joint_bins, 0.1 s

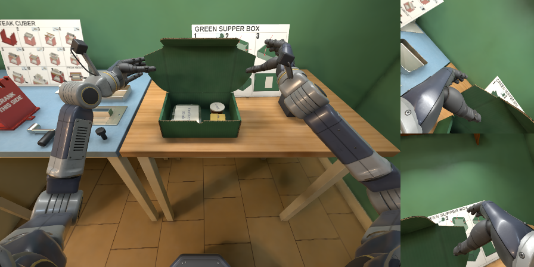R joints 51 72 -65 101 6 -41 108, 658 -195 1083, 80 52 -28, 58 -58 58, 96, tips 15 -8 124, 21 102 125, 4 102 125, -13 103 122, -28 102 104. L joints 38 56 -35 91 50 -49 86, 670 186 1052, 53 -85 -5, -84 -53 9, 96, tips 15 8 124, 21 -103 125, 4 -102 125, -12 -102 122, -28 -100 105. Torso joints 407. Base. Head 0 45. Camera 115 0 1270, 70 0 -71, 0 -100 0

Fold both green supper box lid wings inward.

129 130 128 126 140 130 133 254 128 128 128 128 128 128 128 128 128 128 128 128 128 128 128 128 128 128 128 128 128 128 254 128 128 128 128 128 128 128 128 128 128 128 128 128 128 128 128 128 128 128 128 128
